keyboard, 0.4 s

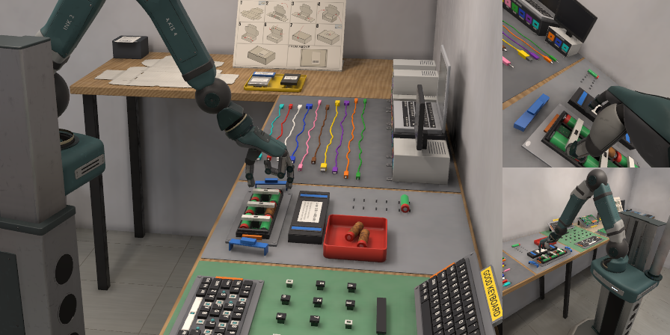R 41 626 1600, 3 99 11, 99 -1 -17, 46, tips 15 5 125, 16 88 126, 6 44 67. Base. Camera 681, 0 35 94, 100 0 0

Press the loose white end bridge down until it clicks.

> d25 f16 s4 k1 q1 x1 thumb 0 1 0 index -1 -1 0 middle 0 0 6
